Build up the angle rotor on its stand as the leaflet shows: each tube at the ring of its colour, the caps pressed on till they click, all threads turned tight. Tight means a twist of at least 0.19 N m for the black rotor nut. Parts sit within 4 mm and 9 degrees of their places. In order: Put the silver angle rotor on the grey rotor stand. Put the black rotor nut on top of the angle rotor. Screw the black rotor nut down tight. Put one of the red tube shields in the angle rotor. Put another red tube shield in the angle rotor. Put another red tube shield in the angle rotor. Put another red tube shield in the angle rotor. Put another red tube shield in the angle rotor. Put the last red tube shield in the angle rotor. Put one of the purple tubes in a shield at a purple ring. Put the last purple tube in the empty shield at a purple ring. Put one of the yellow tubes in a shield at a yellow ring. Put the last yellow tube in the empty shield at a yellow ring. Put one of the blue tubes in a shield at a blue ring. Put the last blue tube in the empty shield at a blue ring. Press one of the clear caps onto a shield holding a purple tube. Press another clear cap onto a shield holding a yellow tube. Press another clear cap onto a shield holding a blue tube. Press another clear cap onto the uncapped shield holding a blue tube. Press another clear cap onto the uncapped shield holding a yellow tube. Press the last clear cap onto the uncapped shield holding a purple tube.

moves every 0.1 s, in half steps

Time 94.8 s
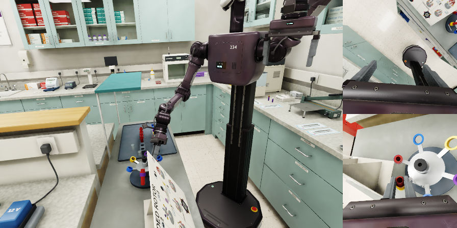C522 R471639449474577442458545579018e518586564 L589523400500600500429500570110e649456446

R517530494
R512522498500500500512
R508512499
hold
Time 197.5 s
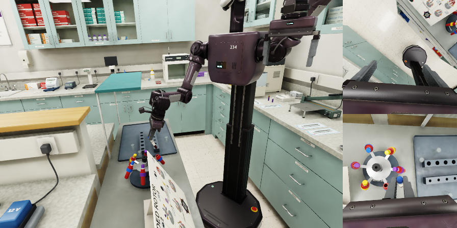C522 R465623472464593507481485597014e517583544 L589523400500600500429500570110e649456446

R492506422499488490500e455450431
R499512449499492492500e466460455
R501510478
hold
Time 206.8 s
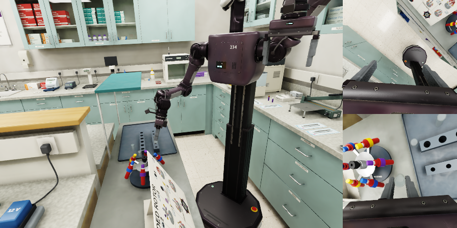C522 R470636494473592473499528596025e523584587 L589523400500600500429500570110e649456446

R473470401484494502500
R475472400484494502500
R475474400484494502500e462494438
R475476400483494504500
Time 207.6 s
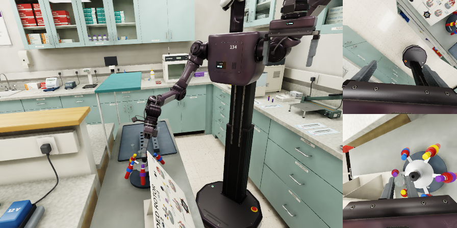C522 R459631449475584451490548587025e510582558 L589523400500600500429500570110e649456446

R493526449
R497520477496500501500
R500506498
hold
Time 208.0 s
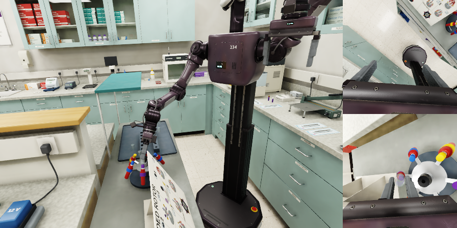C522 R459634444474582449489550586025e509580553 L589523400500600500429500570110e649456446

hold
hold
R500500502
hold
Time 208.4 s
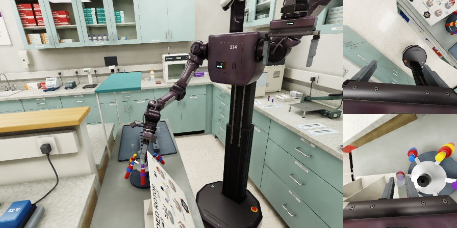C522 R459634444474582449489550586025e509580553 L589523400500600500429500570110e649456446

R500500502
hold
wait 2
R500498502
R500500502
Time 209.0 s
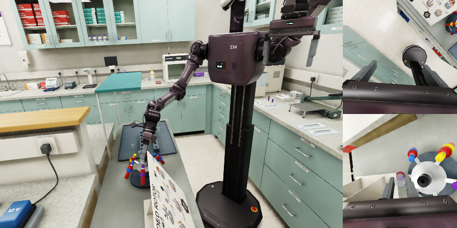C522 R458634444474582449489550586025e509580553 L589523400500600500429500570110e649456446

R502504500
R502508498
R502508498500500502500
R502506498499502506500
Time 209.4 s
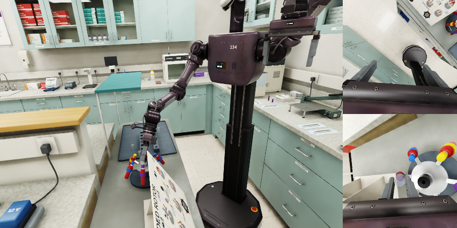C522 R459636443474582449489550586025e509580552 L589523400500600500429500570110e649456446

R502506498499504506500
R502508498499504506500
R502508498499504508500
R502506498499506510500
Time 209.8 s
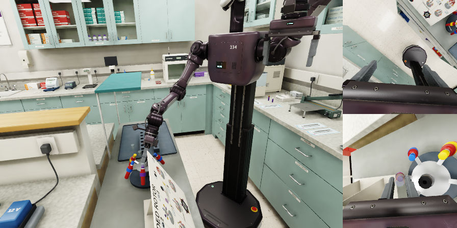C522 R459638442468580450489549586025e509581553 L589523400500600500429500570110e649456446

R504506499499506510500
R504506499499504510500
R504504499499504508500
R502504500
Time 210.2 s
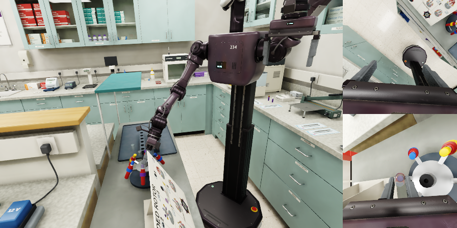C522 R460639442461578450488549586025e509581554 L589523400500600500429500570110e649456446

R502504500498502502500
R500504500
R500502500
R498498500
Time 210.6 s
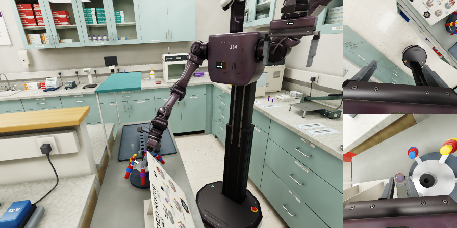C522 R460641441460577450489550586025e510581553 L589523400500600500429500570110e649456446

R496498501
R496500501
R496500501
R496500501500498498500
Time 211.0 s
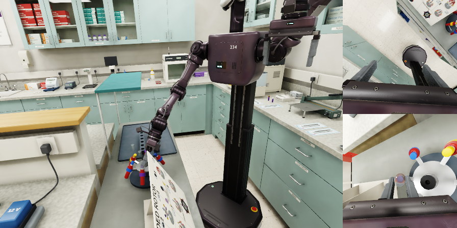C522 R459641441460577450489550586025e509581552 L589523400500600500429500570110e649456446

R496498501501496494500
R498500502501494490500
R500500502502492486500
R500500502502492486500
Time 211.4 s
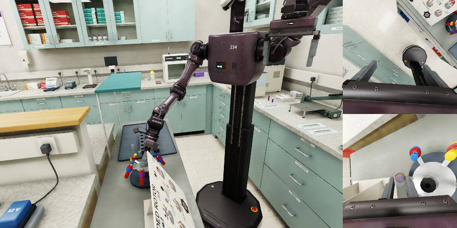C522 R458641440468580450489550586025e509580550 L589523400500600500429500570110e649456446

R502500500502494486500
R504502501501496492500
R504502501
R502504500
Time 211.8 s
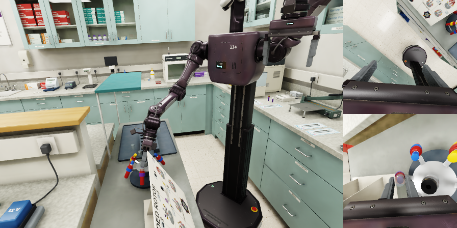C522 R458642440474582450489549586025e509579548 L589523400500600500429500570110e649456446

R502506498
R503506496
R500508498
R501510496
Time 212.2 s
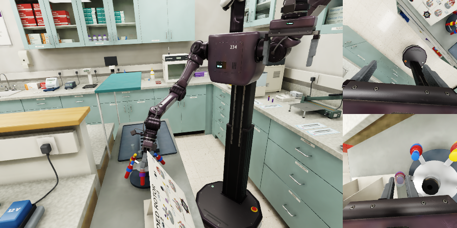C522 R459643439474582449489549586025e509579547 L589523400500600500429500570110e649456446

R501514494
R501516494
R501518492
R500502500
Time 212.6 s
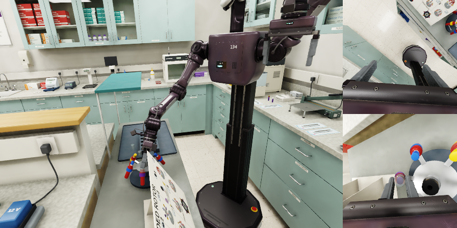C522 R458643439474582449489549586025e509578546 L589523401500600500429500570110e649456446

hold
hold
hold
hold
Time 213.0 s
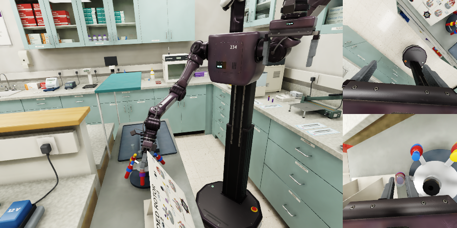C522 R458643439474582450489549586025e509579546 L589523400500600500429500570110e649456446

hold
R502500500
R502498502
R504498503500500500500
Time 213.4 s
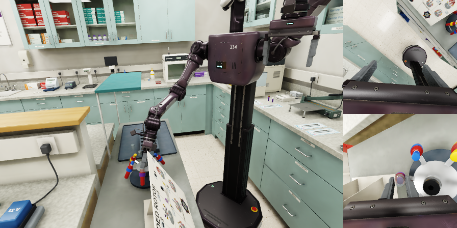C522 R458643439474582450489549586025e509579547 L589523400500600500429500570110e649456446

R506500503500500500512
hold
hold
hold
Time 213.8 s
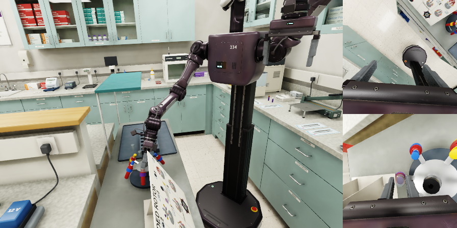C522 R459643439474582450489549586033e509579547 L589523400500600500429500570110e649456446

R500498502
hold
R499492504
R500472518
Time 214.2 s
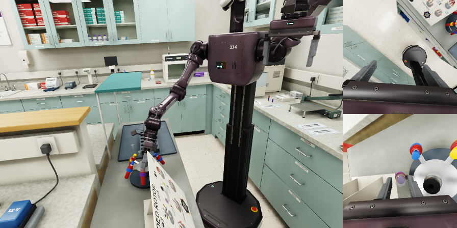C522 R459643439474582450489549586037e509579547 L589523400500600500429500570110e649456446

R501454536500502500500
R503450563502506500500
R502456587506512501500
R502472603510518501500
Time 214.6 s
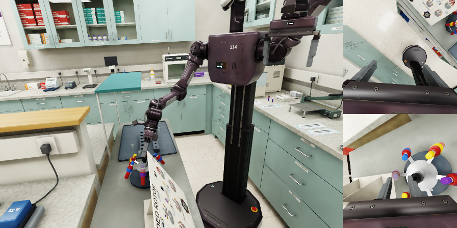C522 R459633452471583453493547588037e511582559 L589523400500600500429500570110e649456446

R503490609512522500500
R505504612514524500500e519506567
R505512612514526500500e517500567
R505516612514526500500
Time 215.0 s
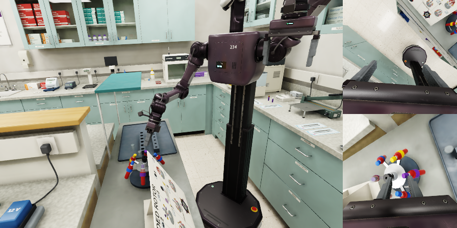C522 R460632476464587467509539592037e516584575 L589523400500600500429500570110e649456446

R505518612514526500500
R507520612514528502500
R507520612514528502500
R507520610514526500500
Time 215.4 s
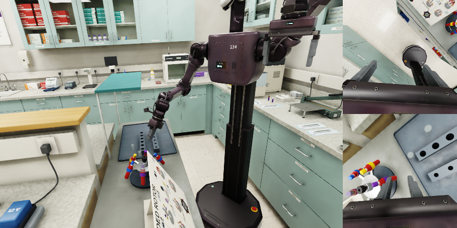C522 R461636500458589484527530592037e522582590 L589523400500600500429500570110e649456446

R507520610514526500500
R507520610514526500500
R507518610514526502500
R509518610514526502500e509474550
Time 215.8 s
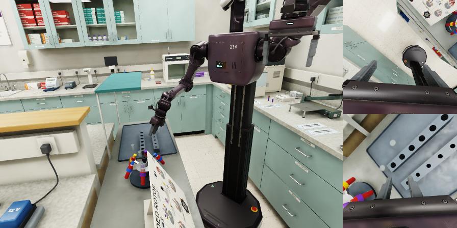C522 R463641524456590501545520587037e527578602 L589523400500600500429500570110e649456446

R509518610514526500500e512474544
R507518610514526500500e519476539
R509518608514526502500
R511518609514526502500
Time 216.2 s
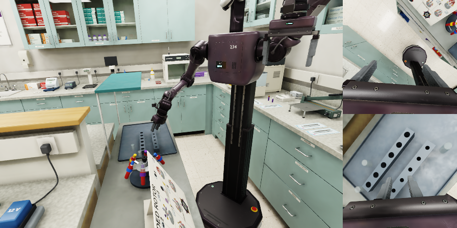C522 R465645548458589519561512578037e531572612 L589523400500600500429500570110e649456446

R511516609514526500500
R511518611514528500500
R511520609514528502500
R509524608514526502500
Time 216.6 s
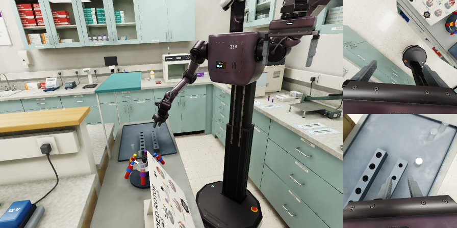C522 R467649572463586537576505564037e536567619 L589523400500600500429500570110e649456446

R509528600514524500500
R510530578510518499500
R507530553508512501500
R504518527
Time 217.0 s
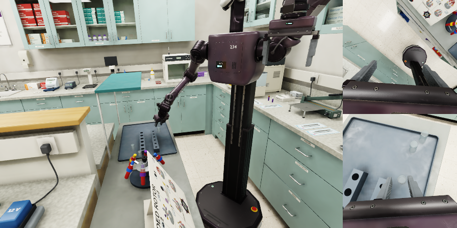C522 R468656590469582548585500553037e538565621 L589523400500600500429500570110e649456446

R503504506
hold
hold
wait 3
R502498502
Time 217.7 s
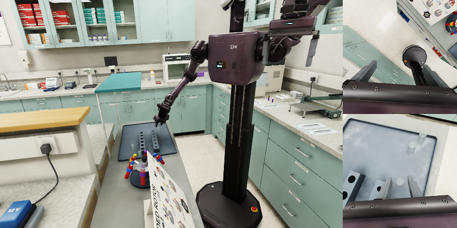C522 R468657591469582549585500553037e537565621 L589523400500600500429500570110e649456446

hold
hold
hold
R502516500
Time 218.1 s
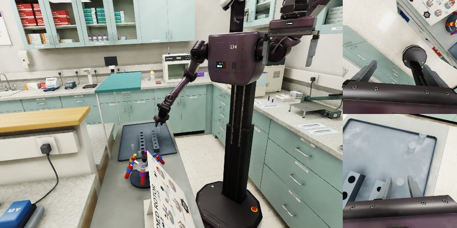C522 R468657591469582549585500553037e537565621 L589523400500600500429500570110e649456446

R500534500e475506491
R500536500e473508488
R500530500e481508489
R502520500
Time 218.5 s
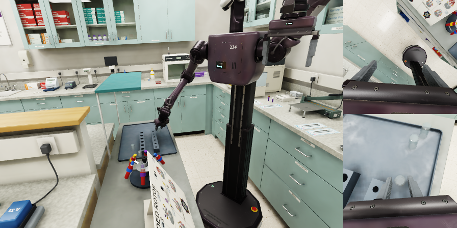C522 R468665591469582549585500553037e533566619 L588523400500600500429500570110e649456446

R504508501
hold
R502500500
R502500500500500500479
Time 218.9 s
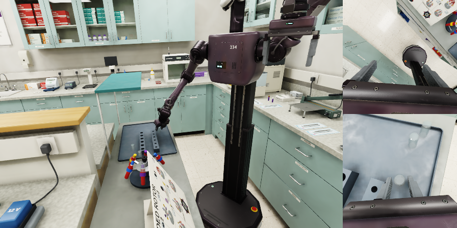C522 R468666591469582549585500553037e532566619 L589523400500600500429500570110e649456446

hold
hold
hold
hold
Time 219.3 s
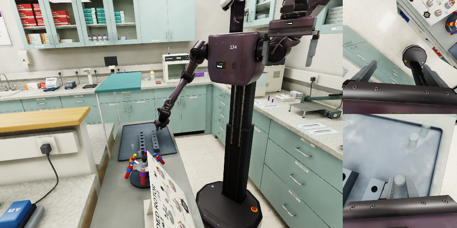C522 R468666591470582549585500553025e532566619 L589523400500600500429500570110e649456446

hold
hold
hold
R501470496
R500440486498496500500
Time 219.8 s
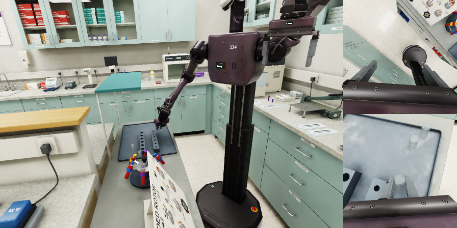C522 R468661590469582548585500553024e533566619 L588523400500600500429500570110e649456446

R499430460494486497500
R498434429492476497500
R495444406490470499500
R494458396488468496500
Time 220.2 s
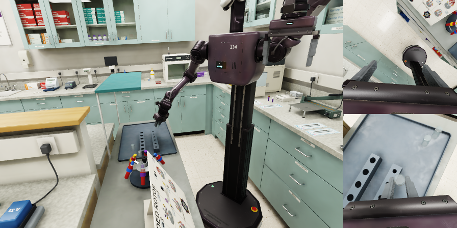C522 R467648573463586536573503568024e537566620 L589523400500600500429500570110e649456446

R495468390488466496500
R495474388486466496500e480524469
R495476390486466496500e481528463
R497478389486466496500
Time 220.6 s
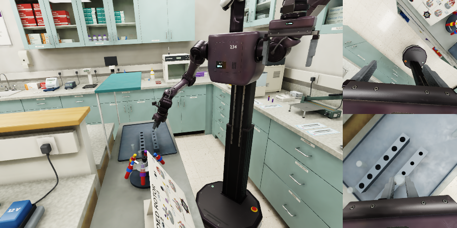C522 R466643548459589518553508584024e533571614 L589523400500600500429500570110e649456446

R497478389486464496500
R497478389486464496500
R497480389486466496500
R497478389486466496500
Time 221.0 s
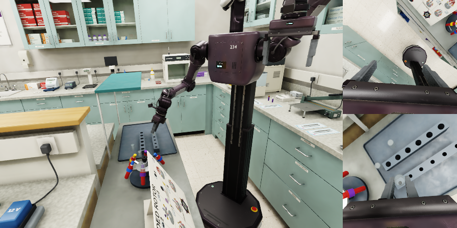C522 R465638523459591498529515594024e531579602 L589523400500600500429500570110e649456446

R499476389484466496500e483532429
R499478389484466496500
R499478389486464496500
R501476389486464496500
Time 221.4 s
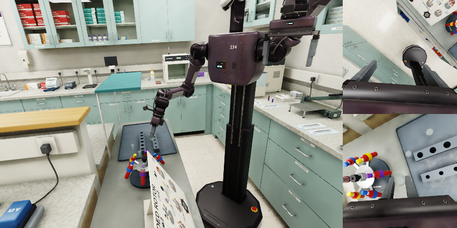C522 R464634501464591480507524597024e527585587 L589523400500600500429500570110e649456446

R501476389486466496500
R501478391486466496500
R503480391486464496500
R505484390486466496500
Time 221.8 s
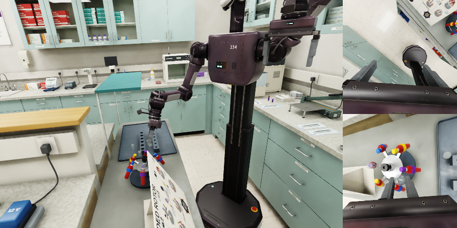C522 R464629472477589461479535591024e521587569 L589523400500600500429500570110e649456446

R511494390486468496500
R516506397488470496500
R520520424490478497500
R521530452494486499500
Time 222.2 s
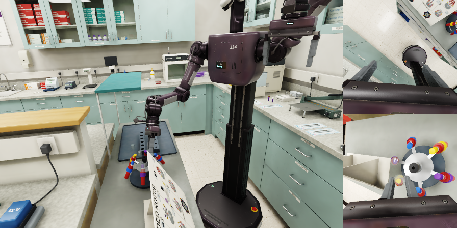C522 R468632452488586451463542583024e515584555 L589523400500600500429500570110e649456446

R513522480496494499500
hold
hold
R501500504
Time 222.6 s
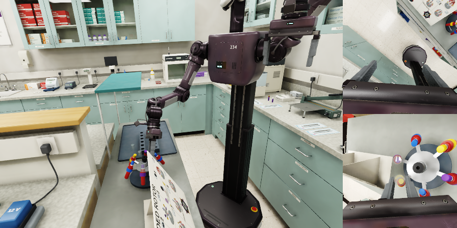C522 R469634450489586450461543582024e515584554 L589523400500600500429500570110e649456446

hold
R502504502
R504508501500500502500
R506508501497500504500
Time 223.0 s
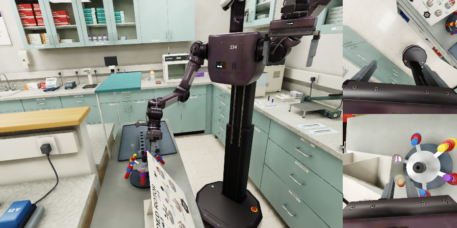C522 R469635450488586450461543582024e515584554 L589523400500600500429500570110e649456446

R506506503497502504500
R504506503497504506500
R506506501497504506500
R506506501497504506500
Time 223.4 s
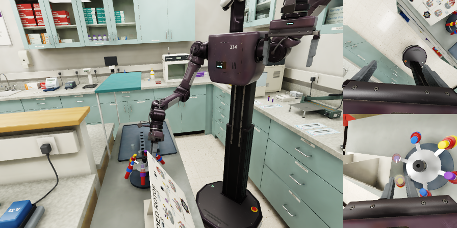C522 R470637450484584449461543582024e516585557 L589523400500600500429500570110e649456446

R506506501495504507500
R506506501495504507500
R508506503497504508500
R508504503497504510500
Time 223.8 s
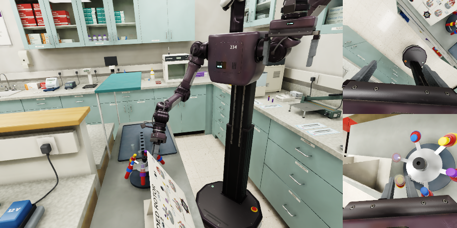C522 R472639450477582447462543582024e517585561 L589523400500600500429500570110e649456446

R508502501495504509500
R506504503
R504504503
R502504500
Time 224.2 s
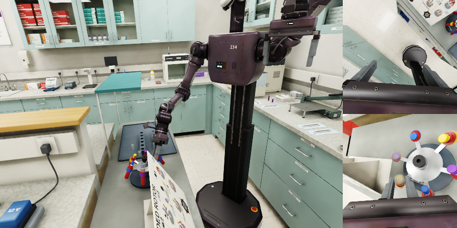C522 R473640450474580446461543582024e518586563 L589523400500600500429500570110e649456446

hold
R500500500
R498502498
R498502498
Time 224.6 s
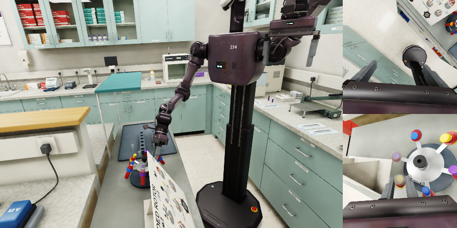C522 R473641449474580446461543582024e518586563 L589523400500600500429500570110e649456446

R496500499
R496500501503498496500
R498502502503496492500e490494483
R498502502505496491500
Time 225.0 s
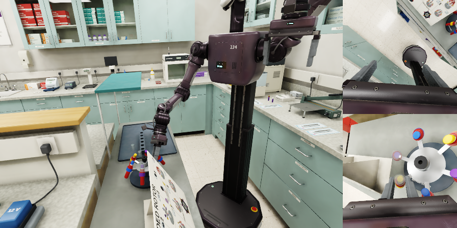C522 R472641448478582446461543581024e517585561 L589523400500600500429500570110e649456446

R498502502506494489500
R502504502506492487500
R504502503506494489500
R504502503505496493500
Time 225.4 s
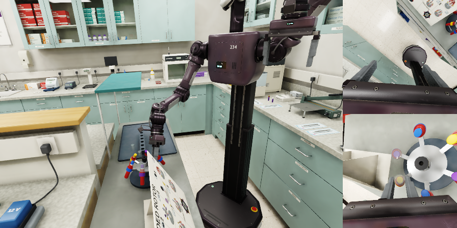C522 R472642448488585449461543581024e516584556 L589523400500600500429500570110e649456446

R504502503
R504502503500500500500
R506506501
R506508501
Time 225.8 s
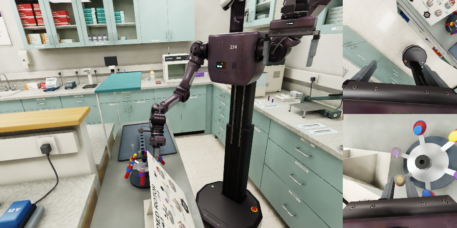C522 R473643448489586449461543582024e516584555 L589523400500600500429500570110e649456446

R506508501
R506512501
R508514499
R510516499
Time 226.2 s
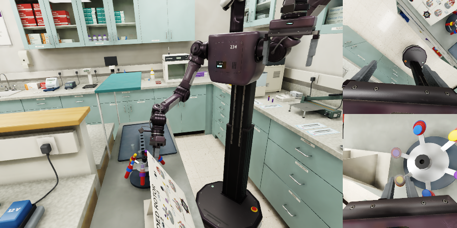C522 R473643448488585449461543581024e516584555 L589523400500600500429500570110e649456446

R510518497
R510520497
R500500502500500500500
hold
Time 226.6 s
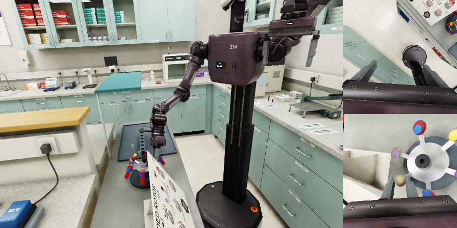C522 R473643448487585449461543581024e516584555 L589523400500600500429500570110e649456446

hold
hold
hold
R504500503500498498500
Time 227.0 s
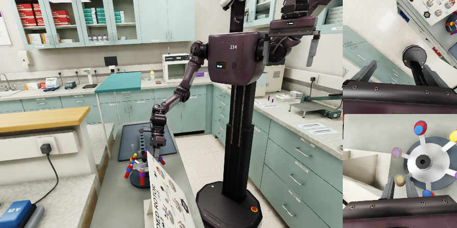C522 R473643447487585449461543581024e516584555 L589523400500600500429500570110e649456446

R503502505
R501500504
hold
R503500506
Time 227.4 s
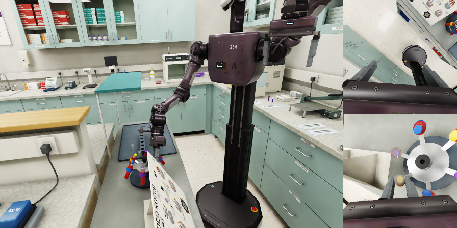C522 R473643448488585449461543581024e516584555 L589523400500600500429500570110e649456446

R505500509502500500513
hold
hold
hold
hold
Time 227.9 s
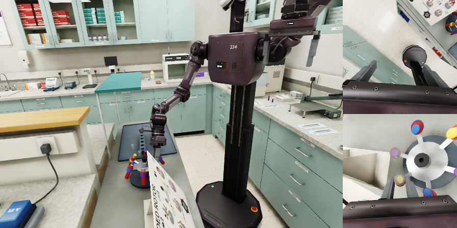C522 R474643448488586450461543582024e516584555 L589523400500600500429500570110e649456446

hold
hold
hold
R497492504
